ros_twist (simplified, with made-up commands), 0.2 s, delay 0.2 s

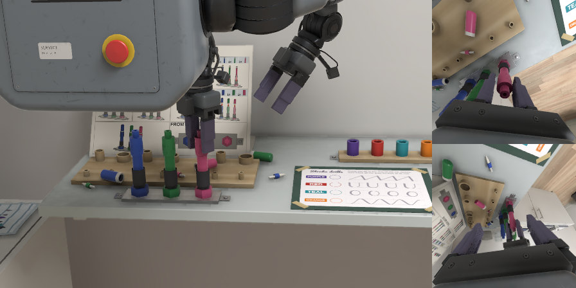R 466 -215 199, -29 54 -79, -88 -48 0, 94. L 363 -74 128, -1 -1 -100, -63 -77 1, 38. Base. Camera -1018 -364 621, 93 17 -33, 17 -98 -4

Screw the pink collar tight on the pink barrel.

right_twist: {linear: {x: 0.000, y: 0.000, z: 0.000}, angular: {x: 0.00, y: 0.00, z: 0.00}}
right_gripper: {position: 0.094}
left_twist: {linear: {x: -0.001, y: -0.002, z: -0.004}, angular: {x: 0.03, y: 0.03, z: 1.98}}
left_gripper: {position: 0.038}
cmd_vel: {linear: {x: 0.000, y: 0.000}, angular: {z: 0.00}}
